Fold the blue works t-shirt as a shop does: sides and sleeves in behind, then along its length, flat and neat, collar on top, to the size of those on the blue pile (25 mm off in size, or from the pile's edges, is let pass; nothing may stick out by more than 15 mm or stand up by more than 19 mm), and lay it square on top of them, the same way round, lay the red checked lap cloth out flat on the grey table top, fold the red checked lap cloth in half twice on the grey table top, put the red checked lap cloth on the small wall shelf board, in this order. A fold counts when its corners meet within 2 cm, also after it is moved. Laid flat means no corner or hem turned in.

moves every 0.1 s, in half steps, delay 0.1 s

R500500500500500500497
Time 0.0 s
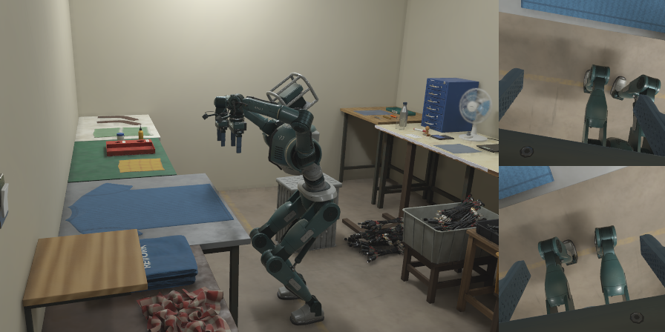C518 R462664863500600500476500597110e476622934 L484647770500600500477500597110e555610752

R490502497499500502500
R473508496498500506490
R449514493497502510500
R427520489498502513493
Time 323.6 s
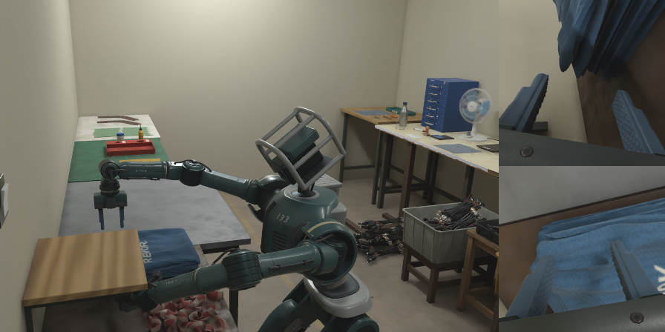C518 R378689641502600495595499531056e446645672 L397698561436527572517596480065e495650500

R552502510
R558502512
R559502510500500500500
R559502510
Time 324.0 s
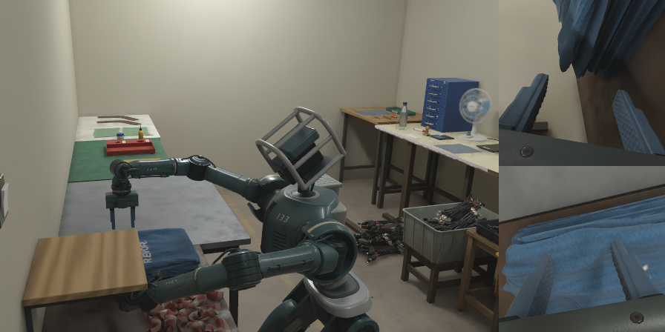C518 R389689644501600495595501531056e450644686 L397698562436527572517596480065e495650500

R556502511
R545502510
R531502505
hold
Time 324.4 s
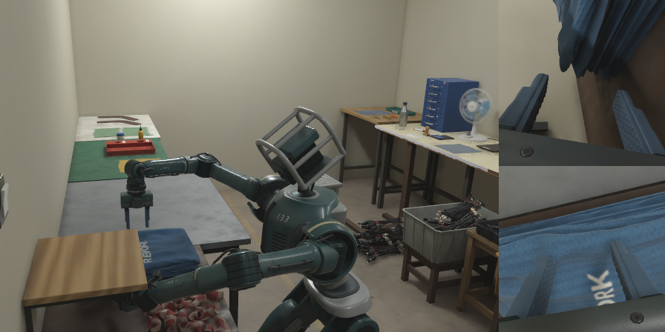C518 R400690646501600495595501531056e456645697 L397698562436527572517596480065e495650500

R504500501
hold
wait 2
R498504499
R500506500
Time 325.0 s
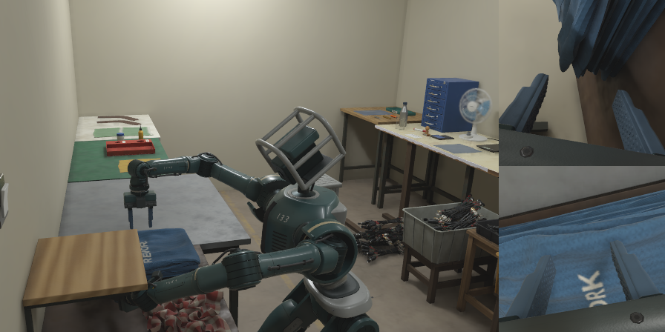C518 R402690646501600495595501531056e457645699 L397698562436527572517596480065e495650500

R500508500e500492497
R500510500e500498500
R500512500e498500499
R499514502e499506502
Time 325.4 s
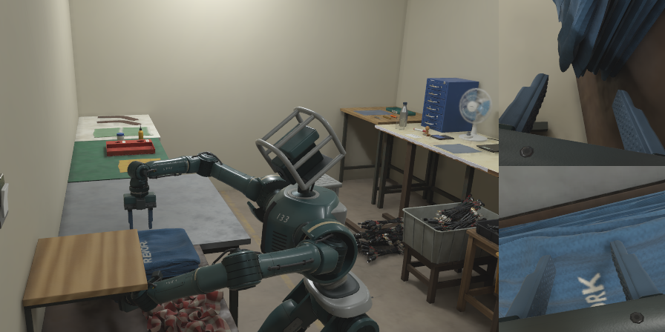C518 R402691646501600495595500531056e457645699 L397698562435527572517596480065e495650500

R500510500e499506502
R500512500
R500512500
R500512500
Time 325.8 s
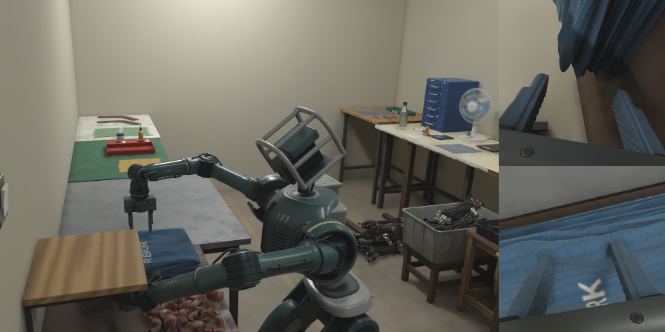C518 R402694646501600495595500531056e456646699 L397698562435527572517596480065e495650500

R500512500
R500512500503500500500
R499510502
R500510500500500500500
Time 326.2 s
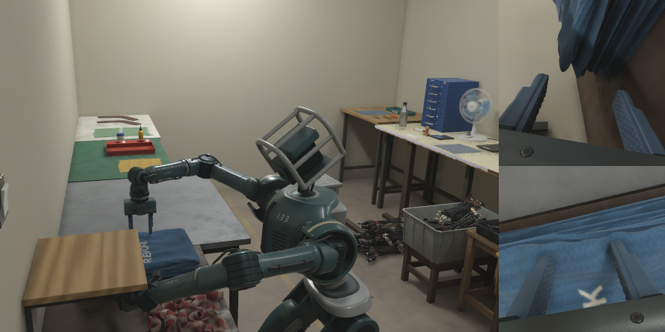C518 R402697646501600496595500531056e456647699 L397698562435527572517596480065e495650500

R500512500
R500512500
R500512500
R499510502
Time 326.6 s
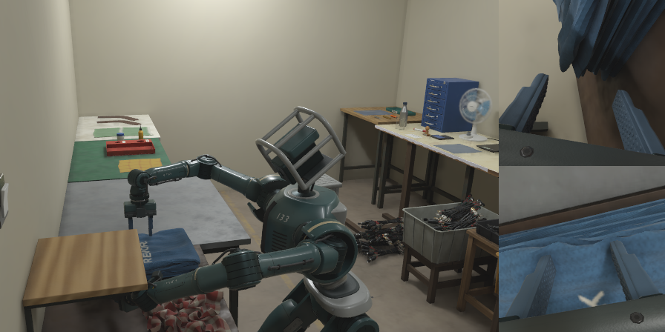C518 R402699646501600496595500531056e456647699 L397698562435527572517596480065e495650500

R499508502
hold
hold
R500500500
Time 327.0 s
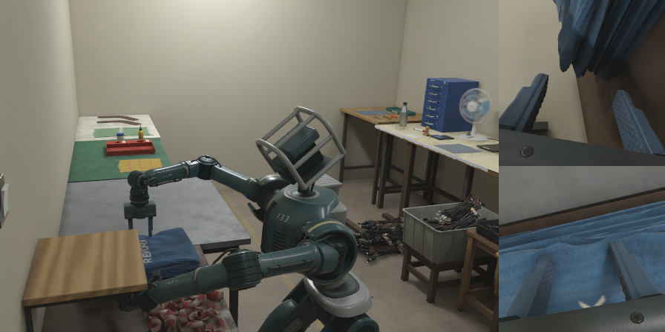C518 R402700646501600495595500531056e456648699 L397698562435527572517596480065e495650500

hold
hold
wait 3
R502494501
R502482501
